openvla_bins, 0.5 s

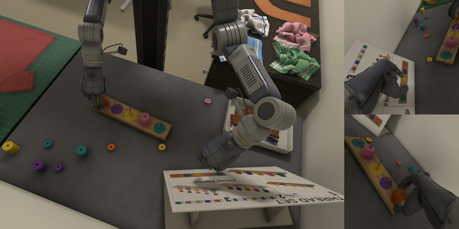R -268 -60 801, -9 52 85, 1 86 -52, 54, tips 15 12 124, 24 81 125, 6 82 125, -10 40 64, -22 39 58. L 110 122 625, -6 39 92, 85 -47 25, 14, tips 15 -26 125, 15 -67 125, 6 -43 74, -10 -40 66, -21 -39 59. Base. Camera 740, 9 -49 -87

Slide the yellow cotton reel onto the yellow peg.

130 116 106 128 128 128 142 128 128 128 128 128 128 128 128 128 128 128 129 129 128 129 128 128 128 128 128 128 37 128 128 128 128 128 128 128 128 128 128 128 128 128 128 128 128 128 128
